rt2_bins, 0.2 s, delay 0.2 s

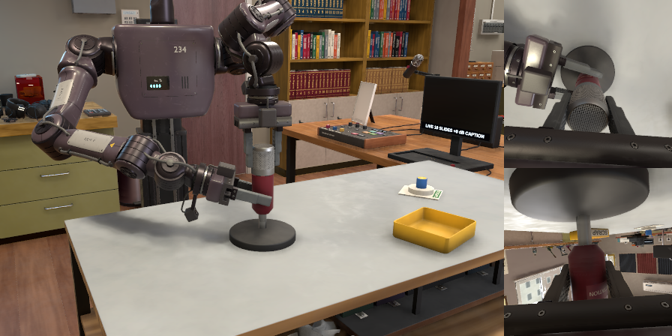R 627 115 895, 32 91 -26, -94 33 0, 46. L 623 110 974, 0 0 -100, 6 100 0, 47. Base. Camera 1501 -214 1212, -91 31 -26, 32 95 0

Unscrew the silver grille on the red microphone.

0 128 128 128 128 128 128 168 128 129 128 128 128 137 123 128 128 128
